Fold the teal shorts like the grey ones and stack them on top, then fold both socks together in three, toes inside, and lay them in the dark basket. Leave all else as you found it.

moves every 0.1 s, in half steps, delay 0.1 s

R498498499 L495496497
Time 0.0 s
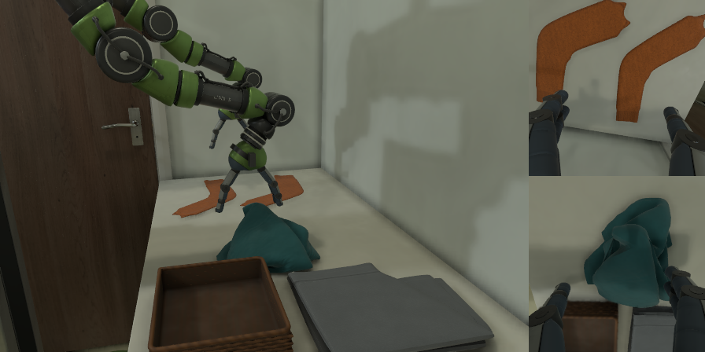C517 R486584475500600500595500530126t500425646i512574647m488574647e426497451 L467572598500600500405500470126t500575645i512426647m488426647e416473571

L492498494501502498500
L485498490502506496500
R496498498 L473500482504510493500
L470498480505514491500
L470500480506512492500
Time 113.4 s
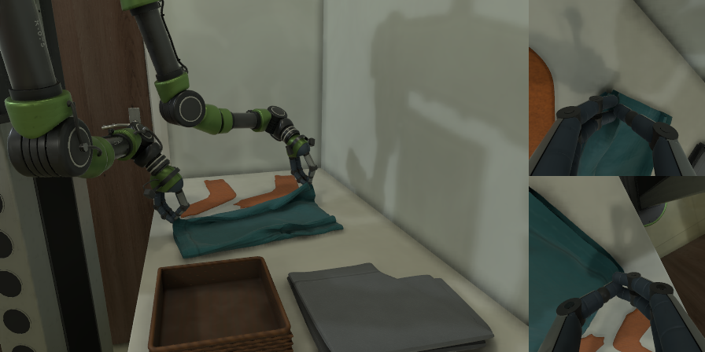C517 R432603502505598519405499532000t500498640i512503643m488505644e405534412 L531596557529594483558469425000t500504641i512492644m488492644e438532526

R500484491504504502500 L504466479504500497500
R501484489 L505464478
R501484489504502502500 L505462473504500497500
R502484487503504499500 L506462471
R502482487504504500500 L508460468504500497500
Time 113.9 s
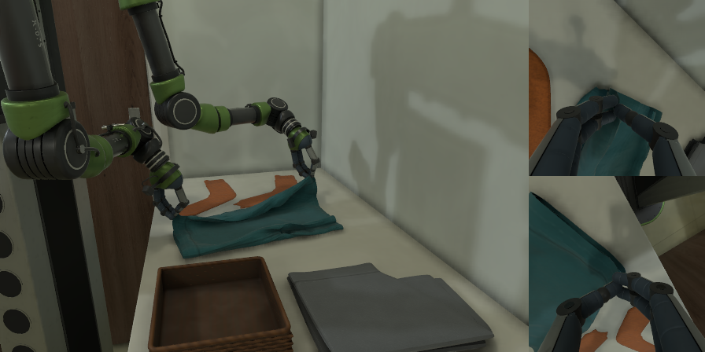C517 R432600501505598521406497534000t500498640i512503643m488505644e405534410 L532589552531594486557470424000t500504641i512492644m488492644e435533523

R502480487504504500500 L508460466504500497500
R501480485504504502500 L508460463505500498500
R502480483504504502500 L508458462505500498500
R503476481504506502500 L509456455506500496500
R505474478505508503500 L513456448506500496500
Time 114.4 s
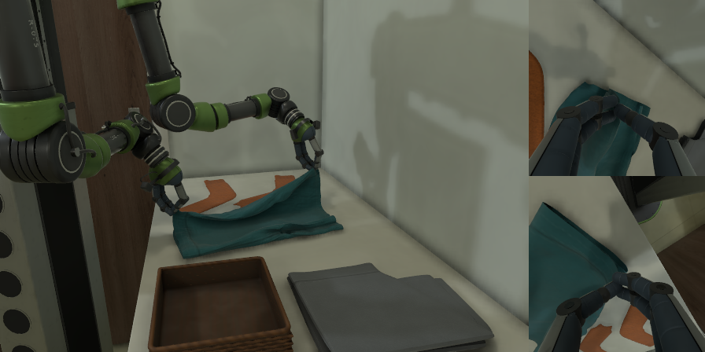C517 R433596498505597523407496537000t500498640i512503643m488505644e405535406 L534581545532594489557472423000t500504641i512492644m488492644e433533519

R505472473505510503500 L515454436506500496500
R507470470505510503500 L519452429506500496500
R508468468505510503500 L519452424507500495500
R508468468505510503500 L519454424509500496500
R506470471505510503500 L517458428509500496500
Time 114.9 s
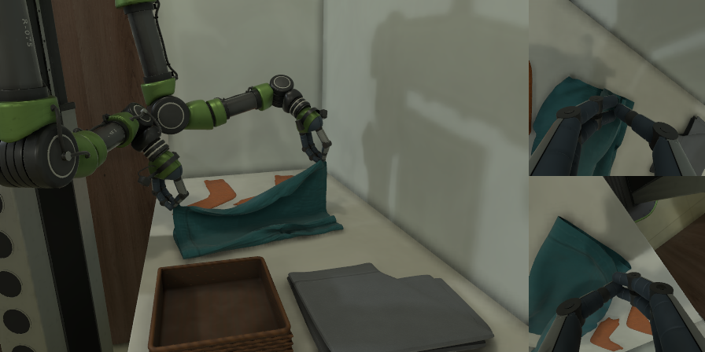C517 R435590492504596527410492543000t500498640i512503643m488505644e404535400 L538571532534594494556475421000t500504641i512492644m488492644e430534515

R505476473504510502500 L515464436507500495500
R503482481504508502500 L510474454506500496500
R500490487504506502500 L505484473
R498500499500500500500 L498500499500502500500
R495508509496494498500 L493512519497504501500
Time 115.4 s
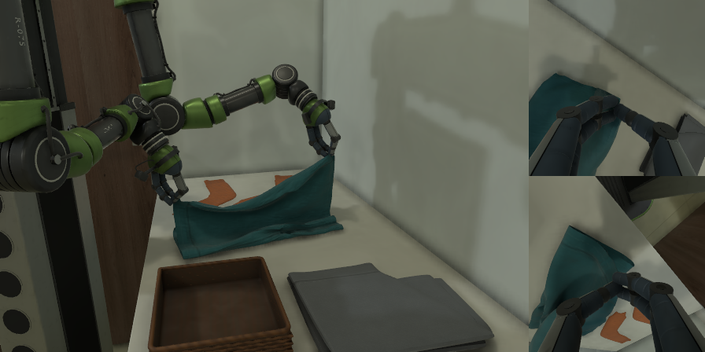C517 R436585488504595529413489548000t500498640i512503643m488505644e403534395 L542564520537593500556478420000t500504641i512492644m488492644e429534513

R493516519495490497500 L487528538495504502500
R490522524495490497500 L482538552495504502500
R488528528495490497500 L480548561494504504500
R489530530495490497500 L477552567494504504500
R489532530495490497500 L479554568494502504500
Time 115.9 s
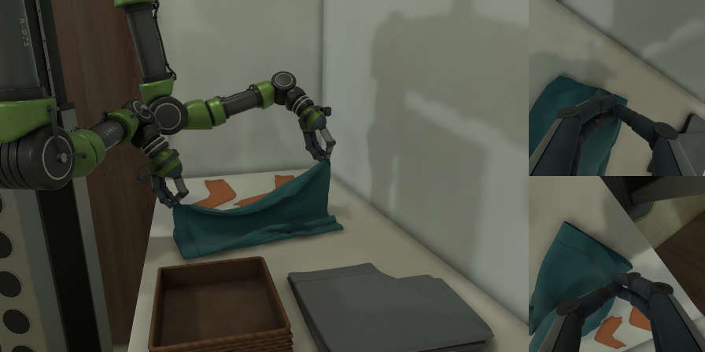C517 R435588491504596527410491544000t500498640i512503643m488505644e404535399 L539570528535593496554476419000t500504641i512492644m488492644e430534515

R490532529495490497500 L479556563495502502500
R489532526495490497500 L481554555495502502500
R491530522495490497500 L482550547494504504500
R491526518496492495500 L485544537494504504500
R493524514497494496500 L489540530495504504500
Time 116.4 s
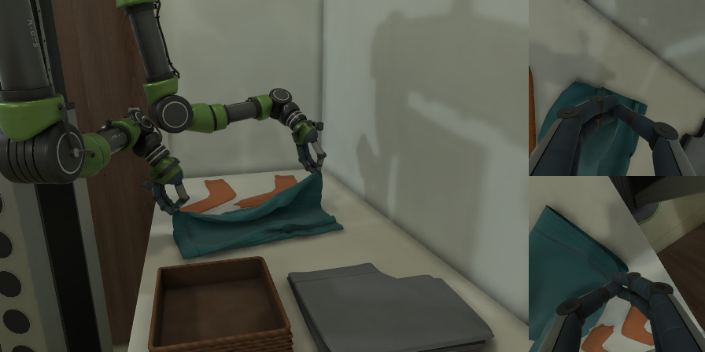C517 R433596498504597522407495537000t500498640i512503643m488505644e405535406 L535583541533594490553473420000t500504641i512492644m488492644e432534518

R494522512497494496500 L491540522496504503500
R493520510496494498500 L492536520496504503500
R495520511496496498500 L491536518494502504500
R495518509497496496500 L493534519494502504500
R496518507497496496500 L494532517496502503500
